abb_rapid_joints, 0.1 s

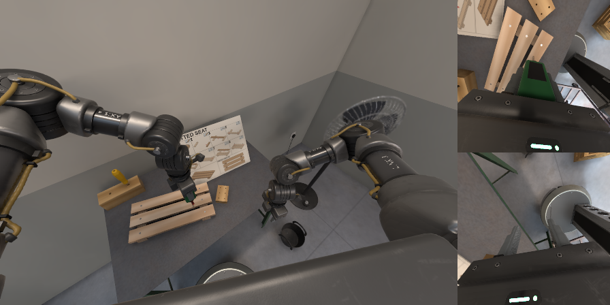R joints 74 35 -116 121 -65 -29 73, 347 -238 83, 0 1 -100, -99 -17 0, 57. L joints 100 11 -113 116 -66 -1 128, 425 90 237, 0 0 -100, -91 -42 0, 42. Torso joints 896. Base. Camera 126 -16 770, 66 -11 -74, -17 -98 0
T_ROB_R: MoveAbsJ [74.0,35.0,-116.0,121.4,-65.2,-28.9,73.3], vmax, fine, tool0;
T_ROB_R: g_MoveTo 56.5;
T_ROB_L: MoveAbsJ [100.0,11.1,-113.4,116.1,-66.5,-0.5,127.7], vmax, fine, tool0;
T_ROB_L: g_MoveTo 41.8;
Set_torso [896.0];
Set_base [0.0,0.0,0.0];

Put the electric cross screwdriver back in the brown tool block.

T_ROB_R: MoveAbsJ [73.7,35.1,-116.1,121.1,-64.9,-29.2,72.9], vmax, fine, tool0;
T_ROB_L: MoveAbsJ [102.4,19.8,-114.8,120.6,-66.6,-0.1,123.1], vmax, fine, tool0;
T_ROB_L: g_MoveTo 31.9;
Set_torso [897.3];
Set_base [-0.1,0.0,0.0];
